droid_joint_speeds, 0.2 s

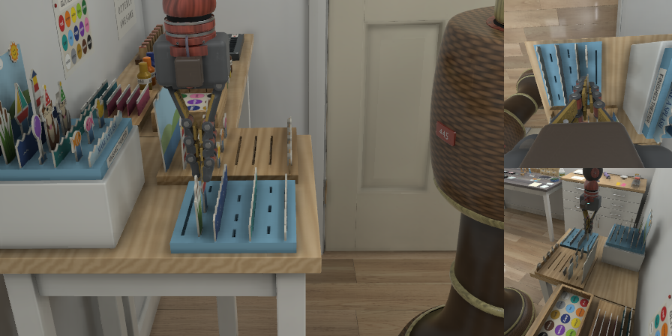R joints -13 35 26 75 0 44 -59, 679 154 888, -1 0 -100, 95 -31 -1, 1. Torso joints 250. Camera 808 943 1261, -22 -87 -43, -96 26 -4

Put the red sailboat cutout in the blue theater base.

[0.00, 0.00, 0.00, 0.00, 0.00, 0.01, 0.00, 0.91, 0.000]
